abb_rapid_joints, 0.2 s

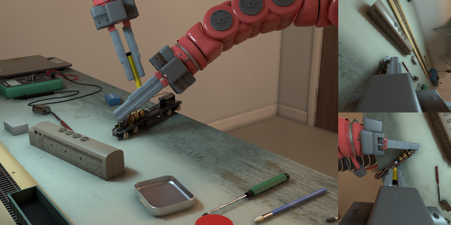R joints 63 25 -29 0 2 -31 -72, 587 -246 951, -15 28 -95, 91 -34 -25, 10. L joints -28 9 -10 15 -48 -13 110, 653 -186 899, 79 -22 -57, 44 -45 78, 0. Torso joints 830. Camera 991 447 1140, -54 -78 -32, -82 58 -3
T_ROB_R: MoveAbsJ [62.8,24.8,-29.4,0.0,2.4,-30.6,-71.9], vmax, fine, tool0;
T_ROB_R: g_MoveTo 9.9;
T_ROB_L: MoveAbsJ [-28.3,8.9,-9.7,14.7,-47.8,-12.6,110.0], vmax, fine, tool0;
T_ROB_L: g_MoveTo 0.0;
Set_torso [829.8];

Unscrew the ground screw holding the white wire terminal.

T_ROB_R: MoveAbsJ [62.6,24.8,-29.2,0.0,2.4,-30.6,-72.0], vmax, fine, tool0;
T_ROB_R: g_MoveTo 0.5;
T_ROB_L: MoveAbsJ [-28.3,9.0,-9.6,14.6,-47.8,-12.6,110.0], vmax, fine, tool0;
